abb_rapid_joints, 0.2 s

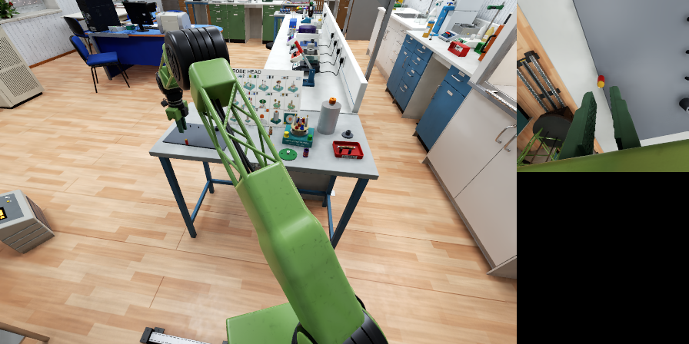R joints -19 53 68 0 60 -43, 1001 329 82, 0 0 -100, 89 -46 0, 20. Torso joints 633. Base. Camera 21 176 679, 71 -16 -69, -22 -97 0
MoveAbsJ [-19.3,52.6,67.6,0.0,60.0,-43.3], vmax, fine, tool0;
g_MoveTo 19.9;
Set_torso [632.7];
Set_base [0.0,0.0,0.0];

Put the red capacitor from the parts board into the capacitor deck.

MoveAbsJ [-19.3,52.9,68.0,0.0,59.3,-43.3], vmax, fine, tool0;
Set_base [0.0,-0.2,0.0];
